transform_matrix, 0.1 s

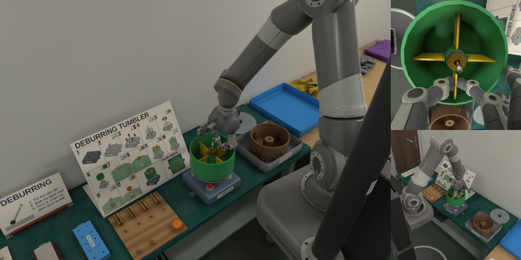R 496 45 989, 10 0 -100, 99 13 10, 0, tips 0 -12 175, 30 95 176, 0 9 177, -30 95 176. Base. Camera -245 574 1812, 67 -38 -64, -49 -87 -1
matrix: -0.126 0.987 0.100 0.496 0.992 0.127 0.004 0.045 -0.009 0.099 -0.995 0.989; gripper: 0.000; thumb: 0.000 -0.012 0.175; index: 0.030 0.095 0.176; middle: 0.000 0.009 0.177; ring: -0.030 0.095 0.176
base: 0.000 0.000 0.000

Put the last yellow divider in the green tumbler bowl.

matrix: -0.125 0.987 0.103 0.496 0.992 0.126 0.002 0.044 -0.011 0.103 -0.995 0.977; thumb: 0.000 0.012 0.162; middle: 0.000 -0.027 0.155
